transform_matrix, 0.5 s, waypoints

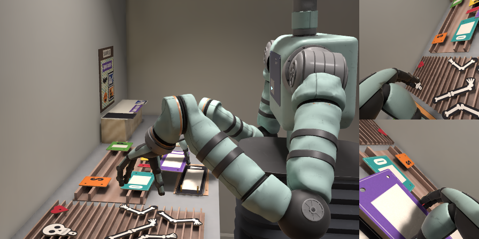R 378 -119 61, 8 2 -100, 100 -4 8, 81, tips 13 -11 103, 18 83 105, 4 83 105. L 404 304 154, 1 0 -100, -91 42 -1, 81, tips 13 10 103, 20 -89 104, 6 -90 105. Base. Camera 260 1084 505, 8 -97 -25, -100 -9 2
right matrix: 0.042 0.996 0.081 0.378 0.999 -0.044 0.017 -0.119 0.021 0.080 -0.997 0.061; gripper: 0.081; thumb: 0.013 -0.011 0.103; index: 0.018 0.083 0.105; middle: 0.004 0.083 0.105
left matrix: -0.421 -0.907 0.009 0.404 -0.907 0.421 -0.001 0.304 -0.003 -0.008 -1.000 0.154; gripper: 0.081; thumb: 0.013 0.010 0.103; index: 0.020 -0.089 0.104; middle: 0.006 -0.090 0.105
base: 0.000 0.000 0.000

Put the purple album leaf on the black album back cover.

right matrix: 0.044 0.996 0.072 0.337 0.999 -0.045 0.018 -0.110 0.022 0.071 -0.997 0.047; gripper: 0.066; thumb: 0.012 -0.004 0.105; index: 0.018 0.078 0.105; middle: 0.004 0.079 0.105
left matrix: -0.421 -0.907 0.009 0.404 -0.907 0.421 -0.001 0.304 -0.003 -0.008 -1.000 0.153
